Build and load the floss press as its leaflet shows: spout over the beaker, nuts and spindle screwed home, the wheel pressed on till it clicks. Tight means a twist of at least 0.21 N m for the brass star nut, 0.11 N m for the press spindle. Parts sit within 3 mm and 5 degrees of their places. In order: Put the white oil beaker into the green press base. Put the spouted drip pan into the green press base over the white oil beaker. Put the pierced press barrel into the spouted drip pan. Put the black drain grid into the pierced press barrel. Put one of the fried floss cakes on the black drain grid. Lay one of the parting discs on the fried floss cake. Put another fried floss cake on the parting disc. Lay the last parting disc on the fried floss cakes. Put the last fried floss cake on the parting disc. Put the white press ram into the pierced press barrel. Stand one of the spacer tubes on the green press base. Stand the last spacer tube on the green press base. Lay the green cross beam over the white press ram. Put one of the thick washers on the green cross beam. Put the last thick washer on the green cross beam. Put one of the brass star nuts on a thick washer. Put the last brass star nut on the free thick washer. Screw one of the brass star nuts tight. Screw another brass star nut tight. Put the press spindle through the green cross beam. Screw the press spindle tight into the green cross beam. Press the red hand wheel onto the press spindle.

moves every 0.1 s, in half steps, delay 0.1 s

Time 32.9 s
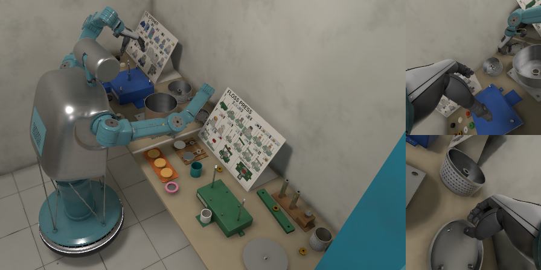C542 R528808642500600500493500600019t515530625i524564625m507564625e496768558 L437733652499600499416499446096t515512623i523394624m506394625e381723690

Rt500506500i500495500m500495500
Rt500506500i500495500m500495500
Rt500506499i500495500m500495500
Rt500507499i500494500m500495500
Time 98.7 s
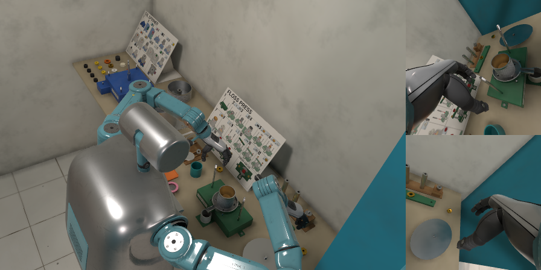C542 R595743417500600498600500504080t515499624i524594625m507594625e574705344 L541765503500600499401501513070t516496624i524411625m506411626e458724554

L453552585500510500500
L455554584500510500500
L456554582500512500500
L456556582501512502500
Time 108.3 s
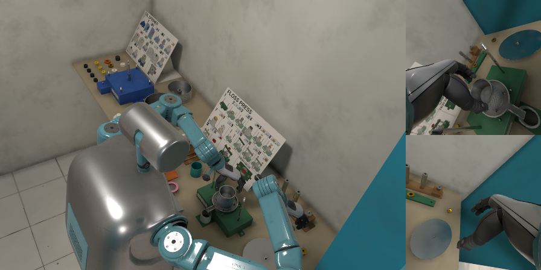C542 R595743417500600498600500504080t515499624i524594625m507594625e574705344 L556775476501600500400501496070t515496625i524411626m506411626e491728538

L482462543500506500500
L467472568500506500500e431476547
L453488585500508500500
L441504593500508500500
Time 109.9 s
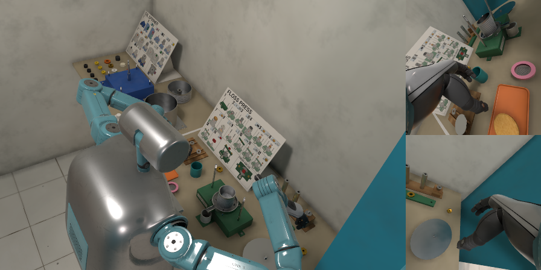C542 R595743417500600498600500504080t515499624i524594625m507594625e574705344 L500788531501600500401501515070t515496625i524411626m506411626e409722546

L422540522501506502500
L442536513501506502500
L464528508501506502500
L482518504
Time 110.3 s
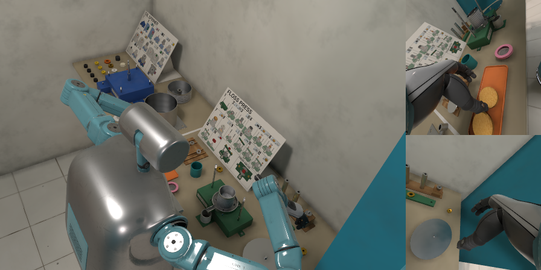C542 R595743416500600498600500504080t515499624i524594625m507594625e574705344 L485797535500600500402500520070t515496625i524411626m506411626e397719539

hold
hold
hold
hold
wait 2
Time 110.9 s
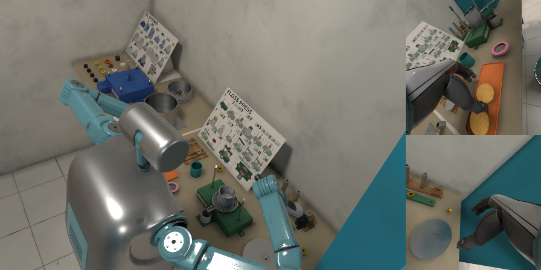C542 R595743417500600498600500504080t515499624i524594625m507594625e574705344 L484798535500600500402500521070t515496625i524411626m506411626e397718538

hold
L502510499
L502522499500502500500
L500534500
L499540498
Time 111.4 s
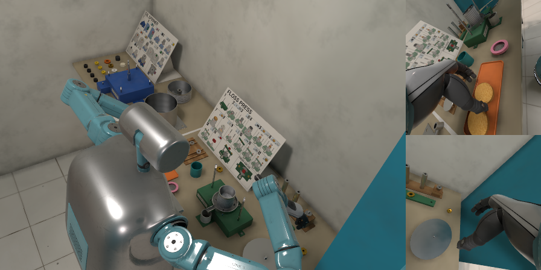C542 R595743417500600498600500504080t515499624i524594625m507594625e574705344 L484801535500600500402500522070t515496625i524411626m506411626e398719539

L499532498
L500520500
hold
hold
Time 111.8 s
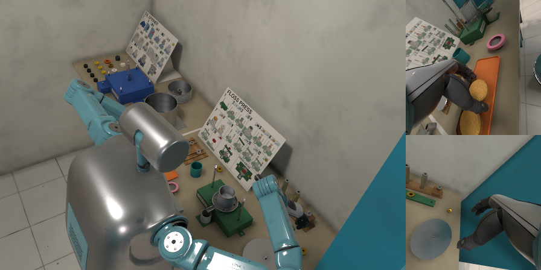C542 R595743417500600498600500504080t515499624i524594625m507594625e574705344 L484807535500600500402500522070t515496625i524411626m506411626e400720541

Lm500500499
hold
Lt500499500i500502500m500503500
Lt500497500i500504500m500505501
hold
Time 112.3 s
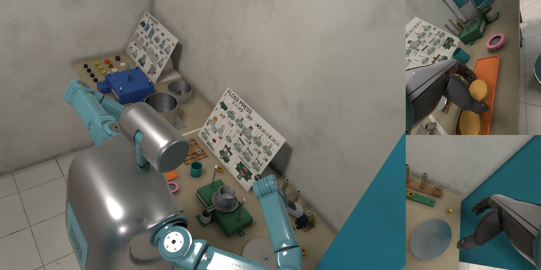C542 R595743417500600498600500504080t515499624i524594625m507594625e574705344 L484807535500600500402500522068t515495625i524412626m506412625e400720541

Lt500497500i500504500m500505500
Lt500497500i500504500m500505500
Lt500497500i500504500m500505500
Lt500497500i500504500m500505500
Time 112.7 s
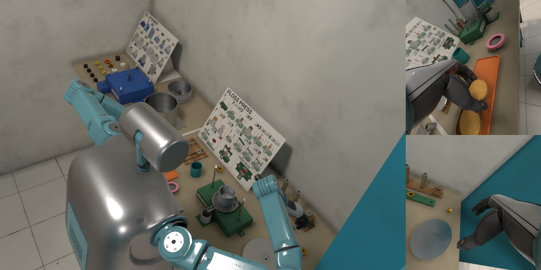C542 R595743417500600498600500504080t515499624i524594625m507594625e574705344 L484807535500600500402500522059t515492625i524417626m506419626e400720541

Lt500497500i500505500m500506500
Lt500496500i500505500m500506500
Lt500501500i500505500m500500499
Li500506500
Lt500499500i499501500m500503499
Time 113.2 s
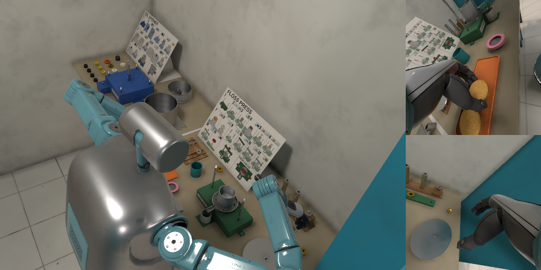C542 R595743417500600498600500504080t515499624i524594625m507594625e574705344 L484807535500600500402500522053t515491625i524423626m506423626e400720541

Lt501493499i499501499m500505499
Lt501488499i499503499m500506499
L500498500t501488499i500504499
L500488500t500488499i500506499m500507499
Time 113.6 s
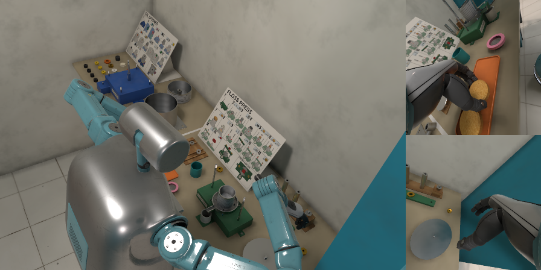C542 R595743417500600498600500504080t515499624i524594625m507594625e574705344 L484807535500600500402500522051t515490624i524424625m506424625e400720541

L500474500
L504452500500498500500
L510432498
L524416496500496500500
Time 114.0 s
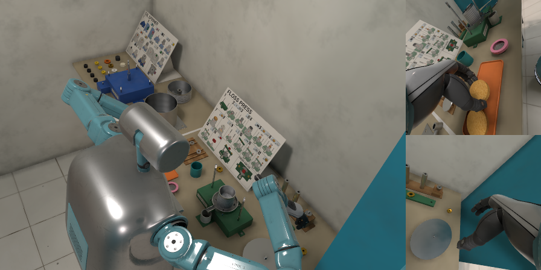C542 R595743417500600498600500504080t515499624i524594625m507594625e574705344 L484800535500600500402500521051t515490624i524424625m506425625e398719540

L541410493500494500500e501506502
L556414488500494500500
L564422482500494500500
L573428476500494500500
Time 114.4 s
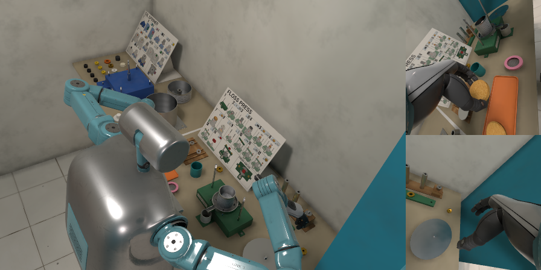C542 R595743417500600498600500504080t515499624i524594625m507594625e574705344 L494781533500600500402500517051t515490624i524424625m506425625e399719540

L577434472500494500500
L579440466499494498500
L581444461499494498500
L581450455500494500500
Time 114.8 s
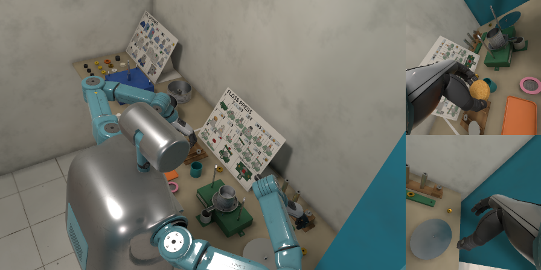C542 R595743417500600498600500504080t515499624i524594625m507594625e574705344 L510767526500600500401500513051t515490624i524424625m506425625e414721549

L581454450500494500500e612488528
L578458445499496498500
L577462441499496498500
L576468435500494500500
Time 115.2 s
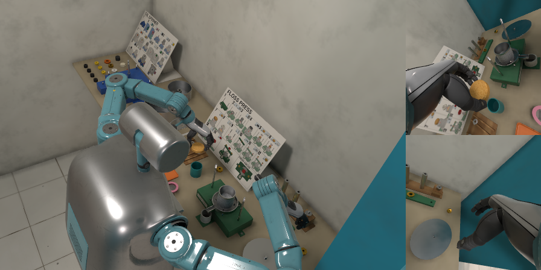C542 R595743417500600498600500504080t515499624i524594625m507594625e574705344 L527758515500600500400500509051t515490624i524424625m506425625e437719555

L573472429500494500500
L571480424501494497500e614478479
L567488421501494497500
L561498417500494500500
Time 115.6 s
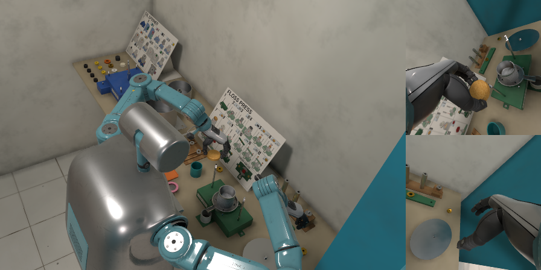C542 R595743417500600498600500504080t515499624i524594625m507594625e574705344 L542753500500600500400500504051t515490624i524424625m506425625e463715553

L555512414500494500500
L546532418499494498500
L537550426499496498500
L523562448499496498500e549526467
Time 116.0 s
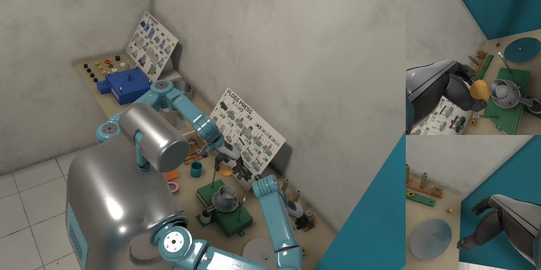C542 R595743416500600498600500504080t515499624i524594625m507594625e574705344 L553757482500600500400500500051t515490624i524424625m506425625e484715543

L510562469499494498500
L503548488
L500530496500496500500
hold
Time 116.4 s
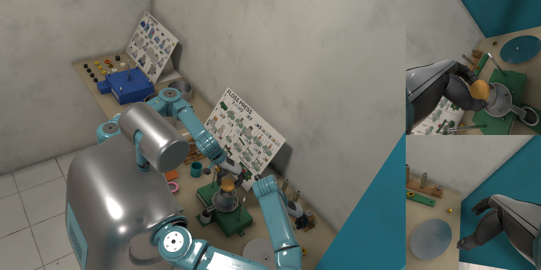C542 R595743417500600498600500504080t515499624i524594625m507594625e574704344 L556768476500600500400500497051t515490624i524424625m506425625e492721538

L500502500
L500500500
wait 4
L503504501
L505510502
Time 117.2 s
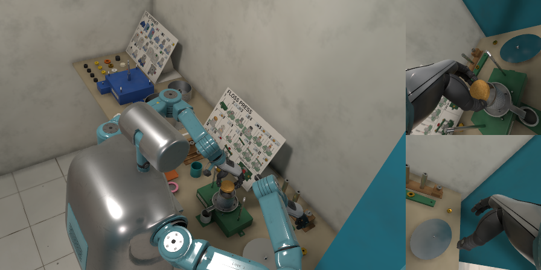C542 R595743417500600498600500504080t515499624i524594625m507594625e574704344 L556769476500600500400500496051t515490624i524424625m506425625e492722538

L504516500
L502522499
L502524499
L500524500t499489500i499504500m500508498
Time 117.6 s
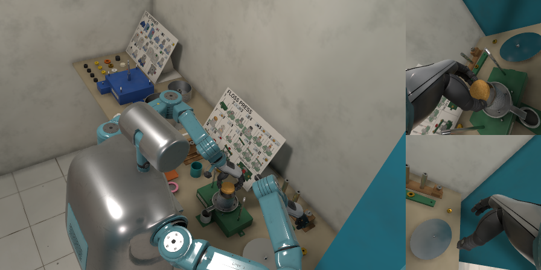C542 R595743417500600498600500504080t515499624i524594625m507594625e574704344 L556772476500600500400500496051t515490624i524424625m506425625e492724538

L500518500
L500510500
L500504500
Lt500487499m500507498
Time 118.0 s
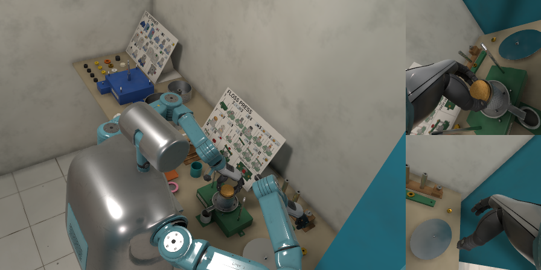C542 R595743417500600498600500504080t515499624i524594625m507594625e574704344 L556776476500600500400500496051t514490625i524424625m506425625e492726538

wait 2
Lt500494500i500502500m500504499
Lt500501500i500501500m500501500
Li500499500m500499500
Lt500501500i500498500m500498500
Lt500501500i500497500m500497500
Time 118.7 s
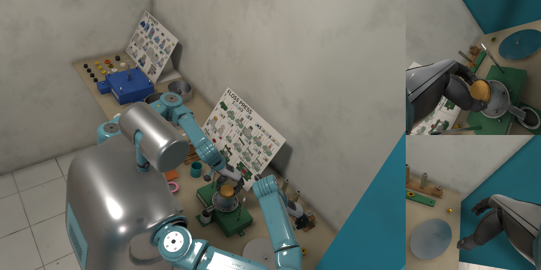C542 R595743417500600498600500504080t515499624i524594625m507594625e574704344 L556776476500600500400500496053t514492625i524424626m506424625e492726538

Lt500503500i500497500m500497500
Lt500507500i500489500m500488500
Lt501505500i500489500
Lt501502500
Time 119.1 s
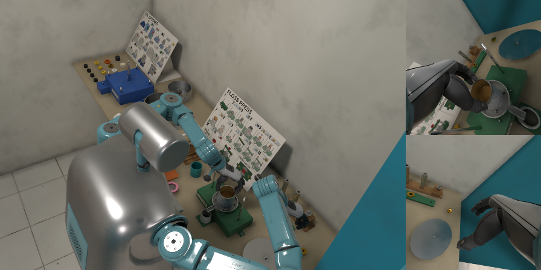C542 R595743417500600498600500504080t515499624i524594625m507594625e574704344 L556776476500600500400500496062t514495625i524418626m506419626e492726538

Lt500498500
L501492502500504500500t500498500
L499478503500510500500
L490466516500516500500
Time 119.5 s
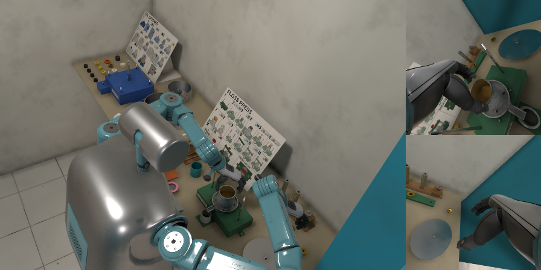C542 R595743417500600498600500504080t515499624i524594625m507594625e574705344 L556776476500600500400500497071t515497625i524411626m506411625e492726538

L478458539500520500500e451468537
L464462562500524500500
L454476582500526500500
L446492595500526500500
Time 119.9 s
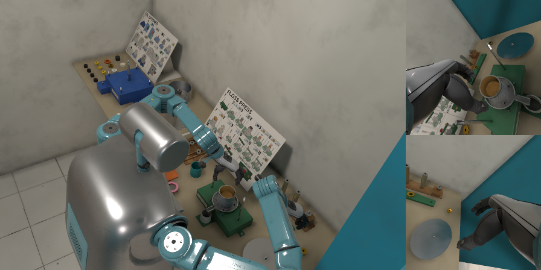C542 R595743416500600498600500504080t515499624i524594625m507594625e574705344 L553769482500600500400500509070t515496625i524411626m506411625e482720545

L443502598500524500500
L444510595500524500500
L446514595500526500500
L446518595501526502500e407502509
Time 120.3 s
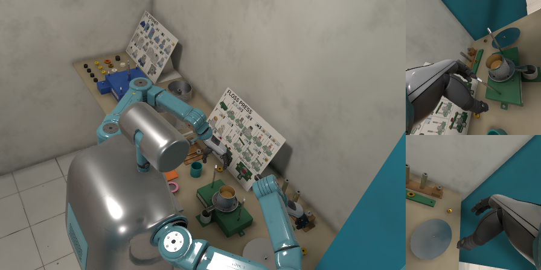C542 R595743417500600498600500504080t515499624i524594625m507594625e574705344 L541768504501600500404501529070t515496625i524411626m506411625e458721554

L445520597501526502500e418500502
L446524595500526500500
L446528595500526500500
L445530593501526502500
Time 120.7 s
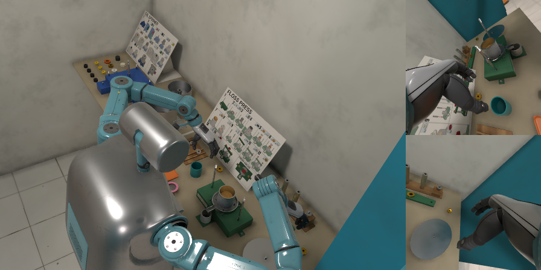C542 R595743417500600498600500504080t515499624i524594625m507594625e574705344 L529772524501600499412501547070t515496625i524411626m506411625e439722555

L447532592501526502500
L449536591500526500500
L449540591502526499500
L448546589502526499500
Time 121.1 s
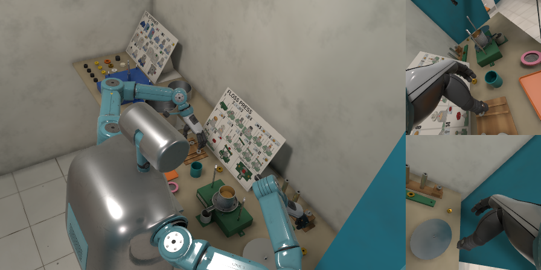C542 R595743417500600498600500504080t515499624i524594625m507594625e574705344 L518779544501600499422501562070t515496625i524411626m506411625e431725554

L451552586501526502500e512508501
L459556574501526502500
L468558556502524499500
L479552536502522499500
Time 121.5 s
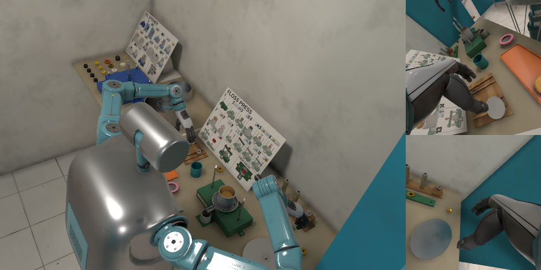C542 R595743417500600498600500504080t515499624i524594625m507594625e574705344 L509788561501600498433502574070t515496625i524411626m506411625e433727554

L490538518503520501500
L496524506501514502500
hold
L500502500
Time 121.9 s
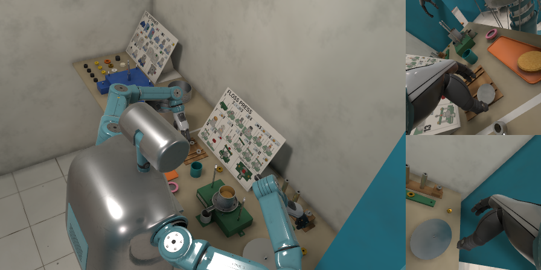C542 R595743417500600498600500504080t515499624i524594625m507594625e574705344 L505798567501600499445502584070t515496625i524411626m506411625e438731554

hold
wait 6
L501500502
hold
hold
